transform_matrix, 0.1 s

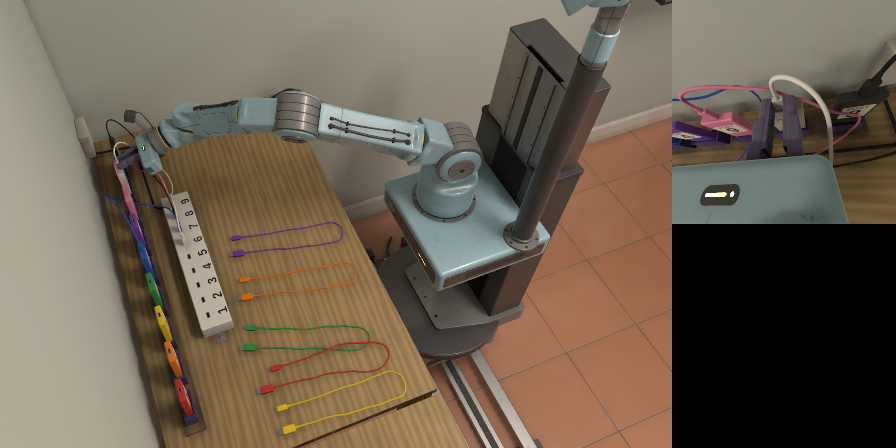R 808 -305 135, 95 0 -32, 0 -100 0, 11. Base. Camera 727 872 1303, -23 -55 -80, -93 38 0
matrix: 0.316 -0.003 0.949 0.808 -0.003 -1.000 -0.002 -0.305 0.949 -0.003 -0.316 0.135; gripper: 0.011
base: 0.000 0.000 0.000

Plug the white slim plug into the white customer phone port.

matrix: 0.324 -0.003 0.946 0.808 -0.007 -1.000 -0.001 -0.305 0.946 -0.006 -0.324 0.135; gripper: 0.021
